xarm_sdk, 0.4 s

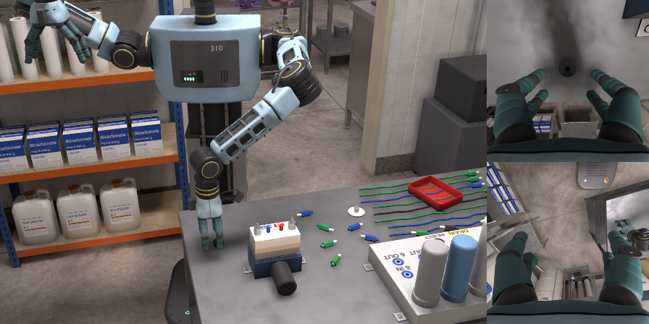R 363 -331 489, 0 0 -100, 0 100 0, 112, tips 19 -66 131, 19 66 131, -19 66 131, -19 -66 131. L 486 28 37, 0 0 -100, 98 21 0, 63, tips 18 41 131, 19 -39 131, -19 -40 131, -19 39 131. Base. Camera 1599 171 908, -86 -4 -50, -3 100 -2
right.set_servo_cartesian([363.2, -331.4, 489.2, 179.9, -0.1, 180.0])
right.set_gripper_position(850)
right.move_thumb(18.6, -65.9, 131.1)
right.move_index(18.6, 65.7, 131.2)
right.move_middle(-18.6, 65.7, 131.2)
right.move_ring(-18.6, -65.7, 131.2)
left.set_servo_cartesian([485.5, 28.1, 36.6, 179.8, 0.0, 101.9])
left.set_gripper_position(480)
left.move_thumb(18.5, 40.7, 131.1)
left.move_index(18.6, -38.7, 131.5)
left.move_middle(-18.6, -40.3, 131.2)
left.move_ring(-18.6, 38.7, 131.2)
base.move(0.0, 0.0, 0.0)

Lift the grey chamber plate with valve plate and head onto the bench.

right.set_servo_cartesian([362.8, -331.2, 489.5, 180.0, 0.0, 180.0])
left.set_servo_cartesian([491.8, 44.6, 145.5, 179.9, -0.2, 101.9])
left.set_gripper_position(580)
left.move_thumb(18.5, 46.4, 130.8)
left.move_index(18.6, -46.1, 131.1)
left.move_middle(-18.6, -47.0, 131.3)
left.move_ring(-18.6, 46.3, 130.8)
